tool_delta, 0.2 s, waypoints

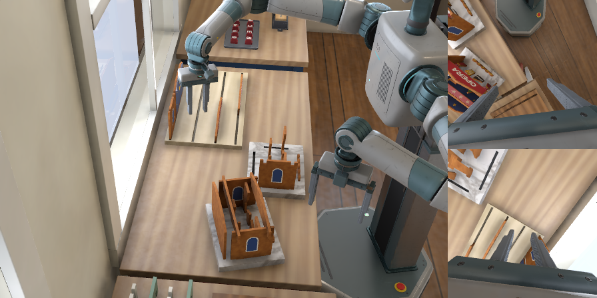R -63 1164 1563, -2 100 0, -95 -2 -32, 44. L 332 1086 1020, 0 100 0, 89 0 -46, 128. Base. Camera 1343, 2 65 76, 100 -3 0

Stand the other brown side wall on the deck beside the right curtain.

R434541501498500529500 L501500500500500500500 B500500500
